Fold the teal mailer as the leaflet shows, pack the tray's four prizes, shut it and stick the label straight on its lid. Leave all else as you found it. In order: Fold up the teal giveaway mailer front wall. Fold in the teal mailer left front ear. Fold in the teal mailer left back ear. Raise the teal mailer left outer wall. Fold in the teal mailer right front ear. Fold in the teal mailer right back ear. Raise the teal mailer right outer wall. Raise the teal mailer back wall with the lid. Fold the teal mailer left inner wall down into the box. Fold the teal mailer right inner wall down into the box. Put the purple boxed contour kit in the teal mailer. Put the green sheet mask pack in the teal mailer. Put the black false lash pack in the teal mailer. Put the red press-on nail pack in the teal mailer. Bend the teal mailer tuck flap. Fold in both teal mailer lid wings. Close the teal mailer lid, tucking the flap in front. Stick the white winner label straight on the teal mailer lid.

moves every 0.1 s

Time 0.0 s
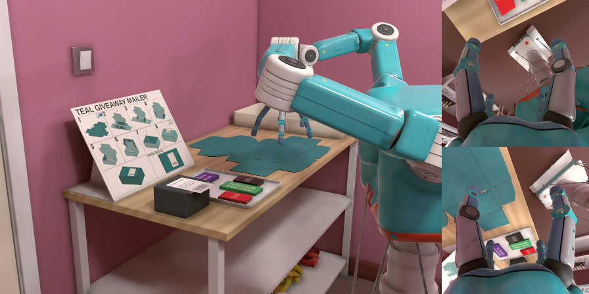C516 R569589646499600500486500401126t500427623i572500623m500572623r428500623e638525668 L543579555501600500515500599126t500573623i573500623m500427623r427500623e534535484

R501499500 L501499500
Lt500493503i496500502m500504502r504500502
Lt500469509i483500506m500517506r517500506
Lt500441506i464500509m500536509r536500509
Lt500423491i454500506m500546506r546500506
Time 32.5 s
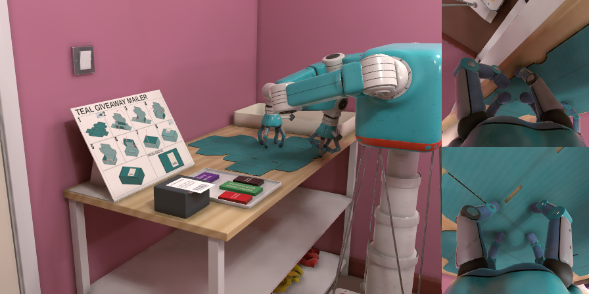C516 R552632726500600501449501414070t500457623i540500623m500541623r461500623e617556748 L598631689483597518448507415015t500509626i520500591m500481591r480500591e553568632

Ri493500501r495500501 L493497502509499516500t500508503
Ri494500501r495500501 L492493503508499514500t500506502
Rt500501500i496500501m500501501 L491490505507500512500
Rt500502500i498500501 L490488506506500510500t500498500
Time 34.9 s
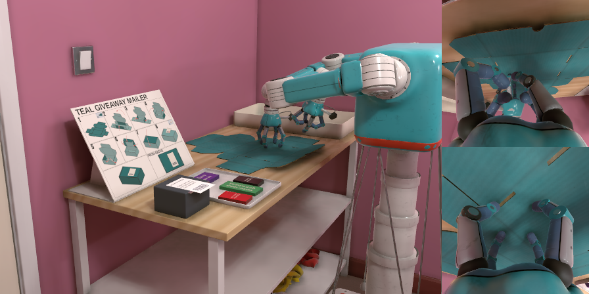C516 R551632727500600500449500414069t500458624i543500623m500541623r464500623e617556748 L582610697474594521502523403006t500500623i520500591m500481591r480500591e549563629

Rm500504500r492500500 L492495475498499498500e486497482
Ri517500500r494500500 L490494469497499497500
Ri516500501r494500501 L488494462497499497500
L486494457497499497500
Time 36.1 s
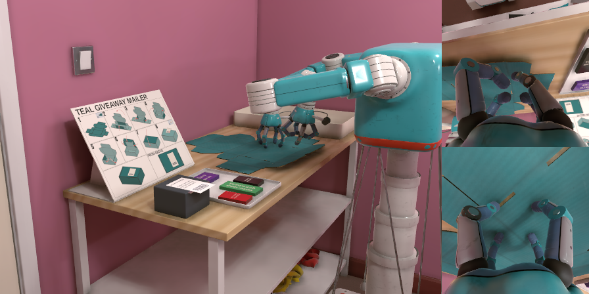C516 R551632727500600500449500414071t500458624i542500623m500543623r459500623e617555748 L567610649484598509508511401006t500500623i520500591m500481591r480500591e532559585

Ri515500501m500501500r493500501 L495502488
hold
hold
Rr492500501
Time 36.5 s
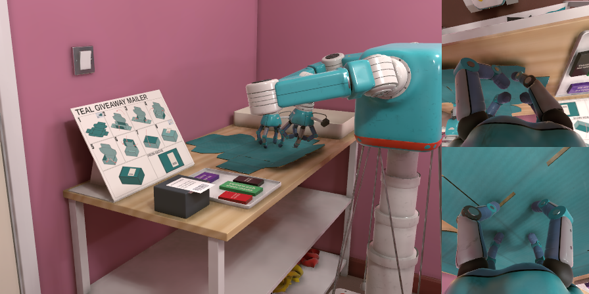C516 R551632727500600500449500414071t500458624i542500623m500543623r459500623e617555748 L566610646485599508508510401006t500500623i520500591m500481591r480500591e532559582

Rm500500501
Rt500502499m500499500 L499499501
Ri514500501 L498499501
L498500501
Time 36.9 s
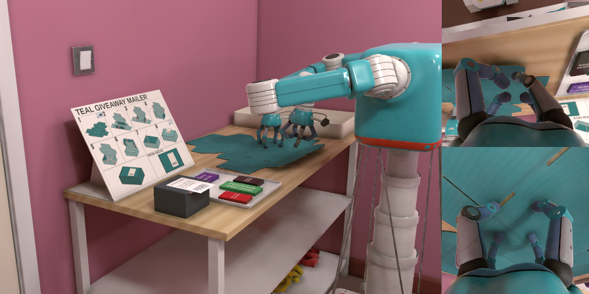C516 R551632727500600500449500414071t500458623i542500623m500543623r459500623e617555748 L566610646485599508508510401006t500500623i520500591m500481591r480500591e532559582

L499500501
Rm500499500
hold
R504514498 L501500503500501500500
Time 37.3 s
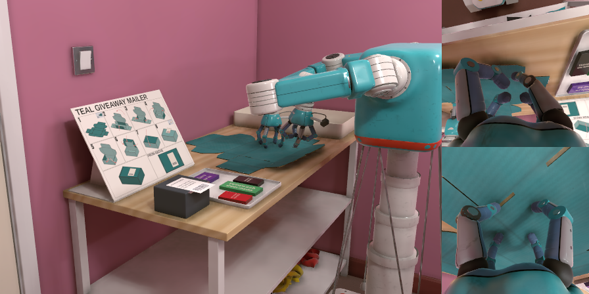C516 R551632727500600500449500414069t500460623i542500623m500543623r458500623e617555748 L566610646485599508508510401006t500500623i520500591m500481591r480500591e532559582

R504508498 L506501509499505498500
R504500498t500499501m500498500 L512503516498509496500
R503492499m500499500 L517505522498512494500
R502486500t500498500i505500500r496500501 L521506526497514493500
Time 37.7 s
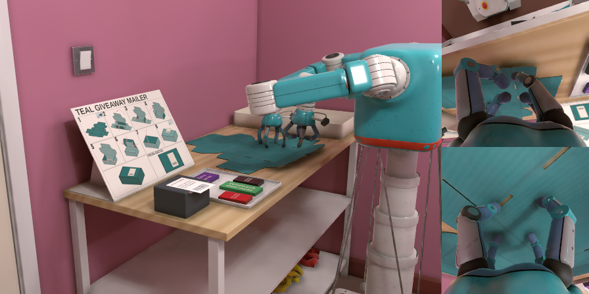C516 R552631726500600500449500414069t500459623i554500624m500542623r453500624e617555749 L571612653492599507496507400006t500500623i520500591m500481591r480500591e533561589

R501489500t500499500i491500500r503500500 L524506528497515493500
Ri488500499r506500499 L524506529498516492500
R500498500i489500499r506500499 L524506529498516492500
L524506529497516492500
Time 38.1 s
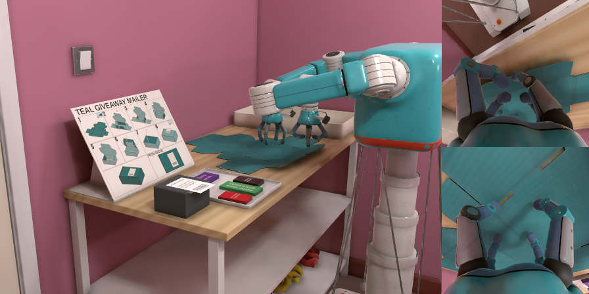C516 R552628726500600500449500414070t500458623i545500624m500542623r456500623e618553750 L581615665505600503473505404006t500500623i520500591m500481591r480500591e537564604

Rr502500500 L524506528497516493500
Ri498500500 L523507528498515493500
L521506526498513493500
L519505522498512494500
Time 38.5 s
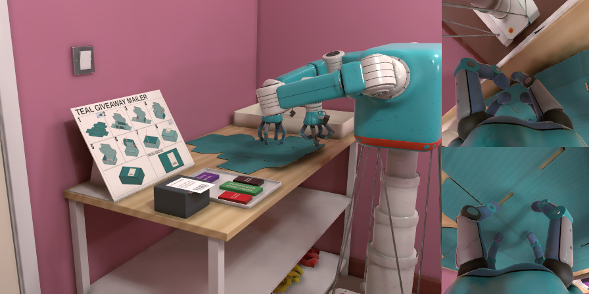C516 R552628726500600500449500414070t500458623i542500623m500542623r458500623e618553750 L592618677516599497452505412006t500500623i520500591m500481591r480500591e543567618

L516503518499510495500
L511502513499508497500
L506501506
L502500501
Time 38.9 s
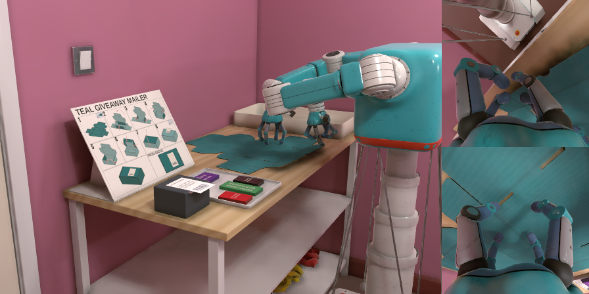C516 R552628726500600500449500414070t500458623i542500623m500542623r458500623e618553750 L597620683520598492443506418006t500500623i520500591m500481591r480500591e548568625

hold
hold
hold
hold
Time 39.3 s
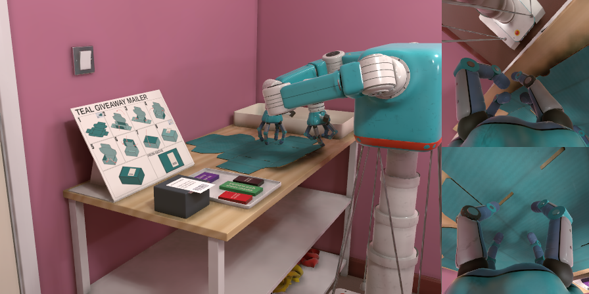C516 R552628726500600500449500414070t500458623i542500623m500542623r458500623e618553750 L597620683520598493443506418006t500500623i520500591m500481591r480500591e548568625

R501498499 L502498499
R502498499
hold
L501499499
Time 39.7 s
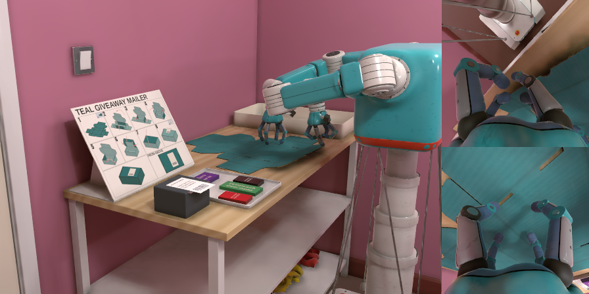C516 R552628726500600500449500414070t500458623i542500623m500542623r458500623e618553750 L597620683520598493443506418006t500500623i520500591m500481591r480500591e548568625

hold
hold
B505500500
B515500500
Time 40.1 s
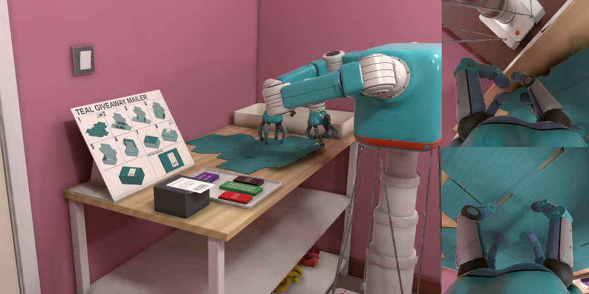C516 R552628727500600500449500414070t500458623i542500623m500542623r458500623e617553751 L597620683520598493443506418006t500500623i520500591m500481591r480500591e547568625

B521500500
L498500501500500499500 B516500500
hold
hold
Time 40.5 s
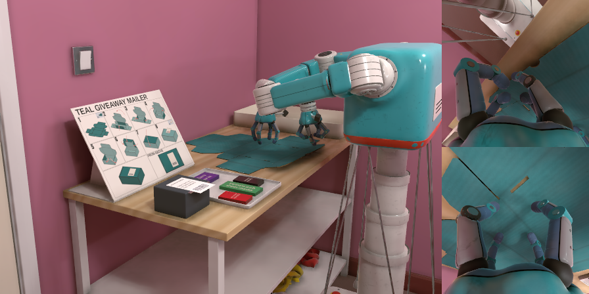C516 R546628730500600500449500414070t500458623i542500623m500542623r458500623e612553754 L590620687521597493443506418006t500500623i520500591m500481591r480500591e542568628

hold
hold
hold
hold
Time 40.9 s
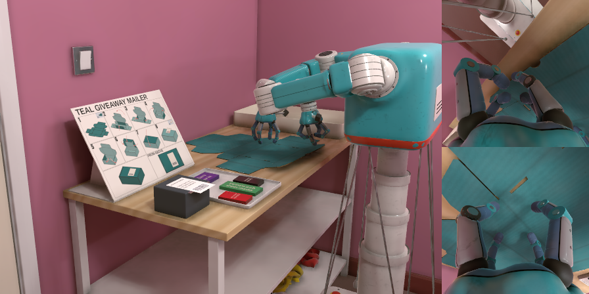C516 R546628730500600500449500414070t500458623i542500623m500542623r458500623e612553754 L590620687521598493443506418006t500500623i520500591m500481591r480500591e542568628

hold
hold
hold
hold
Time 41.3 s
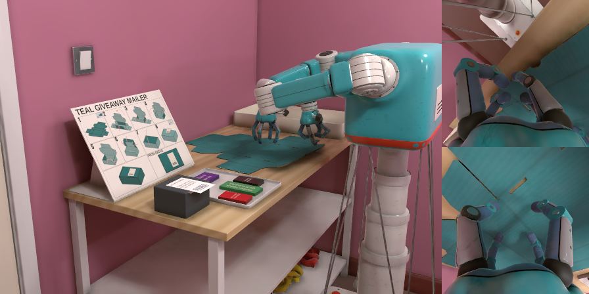C516 R546628730500600500449500414070t500458623i542500623m500542623r458500623e612553754 L591620687521598493443506418006t500500623i520500591m500481591r480500591e542568628

R504502500500505500500 L503508500
R506507501500510500500 L503517502501501500500
R504511501500507500500 L503522501
R502513500500503500500 L502522500
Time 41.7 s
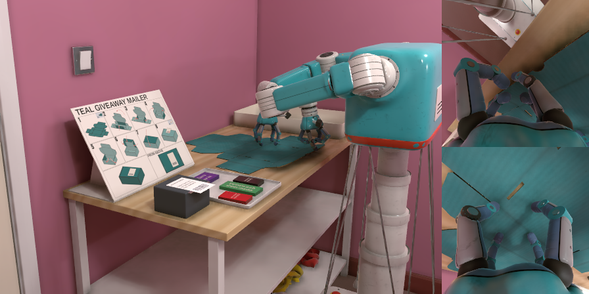C516 R548630730500600500442500419070t500458623i542500623m500542623r458500623e612555754 L591625687521598493442507419006t500500623i520500591m500481591r480500591e543572628

R501511499 L501519499
R502513499 L500514500
R502514499 L496508503
L493503505
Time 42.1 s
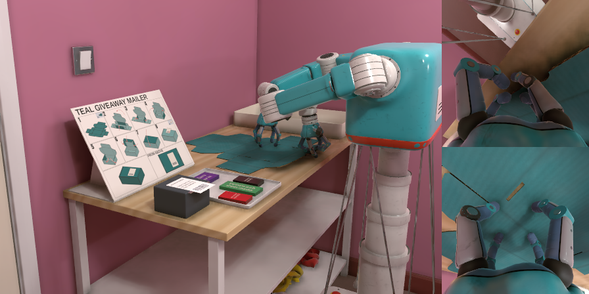C516 R547632730499600501441500419070t500458623i542500623m500542623r459500623e612556754 L592633687521598494442507419004t500498621i520500591m500481591r480500591e544575628

L491502507t500502502
L491501507
Rt500501500 L492501505t500504503
Lt500505503
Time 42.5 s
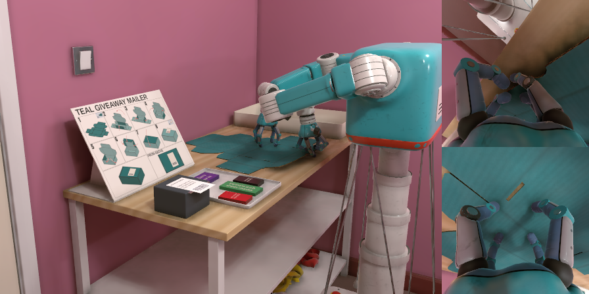C516 R547632730499600501441500419070t500458623i542500622m500542623r458500623e612556754 L590633689521597493442507419003t500497621i520500591m500481591r480500591e545574628

Lt500506503
Lt500506504
Ri499500502r499500501 L492501503501500502500t500507504
L493500503505500507500t500507504
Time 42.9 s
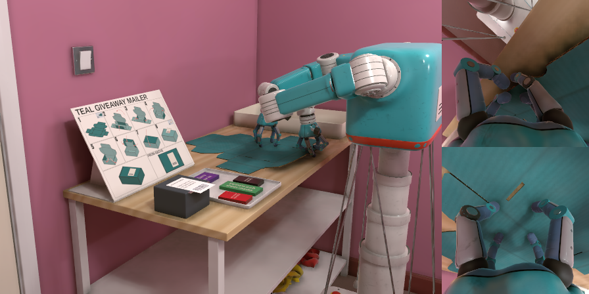C516 R547632730499600501441500419070t500458623i542500622m500542623r458500623e612556754 L590632689521598494442508419004t500498622i520500591m500481591r480500591e544574628

Rt500501501 L494500502508500513500t500507504
L495500502510500516500
Ri499500502 L496500501511500516500t500506503
L496499501511500515500t500506503
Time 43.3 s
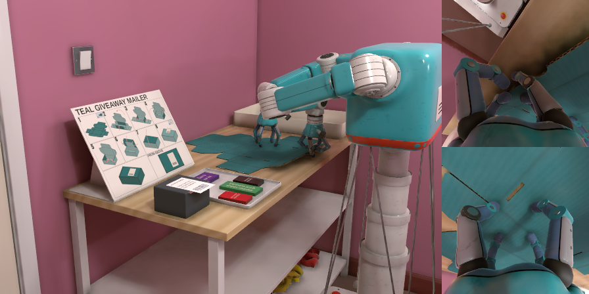C516 R547632730500600501441500419070t500458623i542500623m500542623r458500623e612556754 L590632689500600509440507420006t500500624i520500591m500481591r480500591e543572629

Rt500501500 L496498501511500515500
L496497501511500516500t500505502
Rm500501500 L496495501511500516500
L496491502510500513500
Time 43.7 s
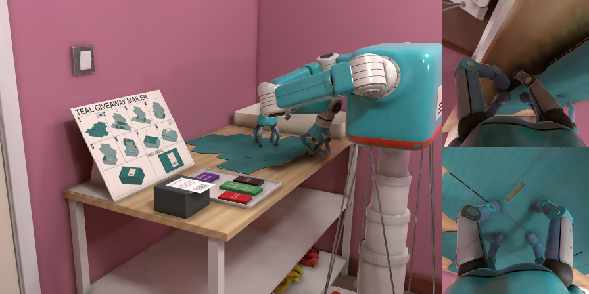C516 R547632730500600500441500419070t500458623i542500623m500542623r458500623e612556754 L589631690477594525439506421009t500503625i520500591m500481591r480500591e544570631

L496489503509500511500t500501500
L494489503507499510500
L493489504505500508500t500499499
L492488506504500506500t500499499
